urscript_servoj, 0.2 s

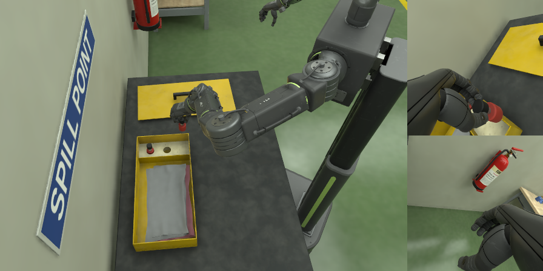R joints 101 90 -123 124 44 -50 62, 438 -379 222, 0 0 -100, 99 -15 0, 45, tips 12 10 105, 18 68 105, 3 68 106, -10 68 102, -23 70 91. L joints 79 65 -109 114 32 -56 87, 496 292 160, -1 -1 -100, -97 -23 1, 16, tips 13 -23 104, 20 -53 105, 6 -51 105, -8 -36 49, -18 -35 44. Torso joints 895. Base. Camera 18 960 1152, 30 -52 -80, -87 -50 1
servoj([1.7645, 1.5625, -2.1389, 2.1630, 0.7623, -0.8671, 1.0882]) # right
rq_move(113) # right
set_thumb([0.012, 0.010, 0.105]) # right
set_index([0.018, 0.068, 0.105]) # right
set_middle([0.003, 0.068, 0.106]) # right
set_ring([-0.010, 0.068, 0.102]) # right
set_little([-0.023, 0.070, 0.091]) # right
servoj([1.3809, 1.1386, -1.9082, 1.9892, 0.5557, -0.9853, 1.5205]) # left
rq_move(204) # left
set_thumb([0.013, -0.023, 0.104]) # left
set_index([0.020, -0.053, 0.105]) # left
set_middle([0.006, -0.051, 0.105]) # left
set_ring([-0.008, -0.036, 0.049]) # left
set_little([-0.018, -0.035, 0.044]) # left
set_torso([0.895])
set_base([0.000, 0.000, 0.0000])

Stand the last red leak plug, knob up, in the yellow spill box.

rq_move(115) # right
set_ring([-0.011, 0.068, 0.102]) # right
servoj([1.3592, 1.1530, -1.8812, 1.8436, 0.5961, -0.9667, 1.5461]) # left
rq_move(251) # left
set_thumb([0.014, -0.030, 0.102]) # left
set_index([0.019, -0.049, 0.104]) # left
set_middle([0.006, -0.047, 0.104]) # left
set_base([0.000, 0.000, -0.0003])
